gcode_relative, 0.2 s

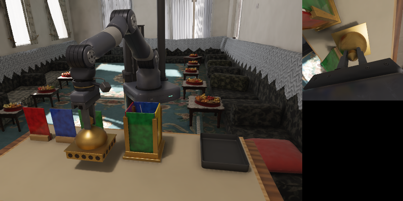R 523 -426 166, 0 0 -100, 81 -59 0, 27. Base. Camera 1194 -503 474, -86 39 -34, 42 91 -3

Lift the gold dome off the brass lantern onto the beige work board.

G91 G1 X0.3 Y0.1 Z-29.0 A0.0 B0.0 C0.0 S0.1
